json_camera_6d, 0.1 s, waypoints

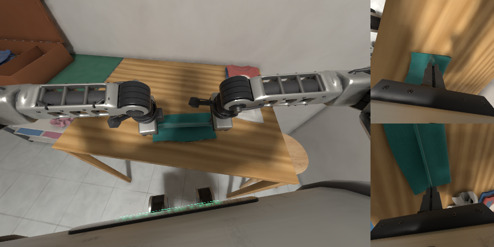R 105 -9 474, -2 27 96, -6 -96 27, 3. L -117 3 465, -5 26 96, -14 -96 25, 3. Base. Head -8 55. Camera 443, 0 -57 -82
{"right": {"position": [0.105, -0.009, 0.474], "rotation": [-0.998, 0.048, -0.037, -0.056, -0.962, 0.267], "gripper": 0.003}, "left": {"position": [-0.117, 0.003, 0.465], "rotation": [-0.989, 0.123, -0.085, -0.141, -0.957, 0.254], "gripper": 0.003}, "base": [0.000, 0.000, 0.000], "head": [-0.141, 0.961]}

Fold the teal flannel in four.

{"right": {"position": [0.109, 0.011, 0.477], "rotation": [-0.998, 0.048, -0.035, -0.056, -0.967, 0.249], "gripper": 0.000}, "left": {"position": [-0.117, 0.024, 0.469], "rotation": [-0.989, 0.121, -0.087, -0.139, -0.962, 0.234], "gripper": 0.003}, "base": [0.000, 0.000, 0.000], "head": [-0.141, 0.960]}
